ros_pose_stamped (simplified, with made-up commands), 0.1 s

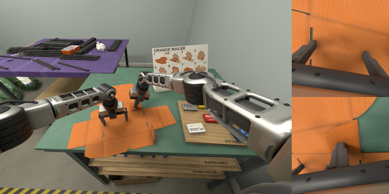R 592 -83 21, 4 31 -95, 0 -95 -31, 0. L 512 44 15, 0 0 -100, 0 -100 0, 108. Base. Head -15 43. Camera 116 -21 527, 71 -19 -67, -26 -97 0
right_pose: {position: {x: 0.5924, y: -0.0827, z: 0.0213}, orientation: {x: -0.988, y: 0.004, z: -0.018, w: 0.155}}
right_gripper: {position: 0.0000}
left_pose: {position: {x: 0.5125, y: 0.0441, z: 0.0148}, orientation: {x: -1.000, y: -0.001, z: -0.001, w: 0.000}}
left_gripper: {position: 0.1080}
base: {forward: 0.0000, left: 0.0000, turn_left: 0.000}
head: {pan: -0.263, tilt: 0.743}

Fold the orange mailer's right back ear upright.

right_pose: {position: {x: 0.5908, y: -0.0872, z: 0.0283}, orientation: {x: -0.989, y: 0.002, z: -0.028, w: 0.143}}
left_pose: {position: {x: 0.5126, y: 0.0449, z: -0.0011}, orientation: {x: -1.000, y: 0.000, z: 0.000, w: 0.000}}
left_gripper: {position: 0.1081}
base: {forward: 0.0001, left: 0.0000, turn_left: 0.000}
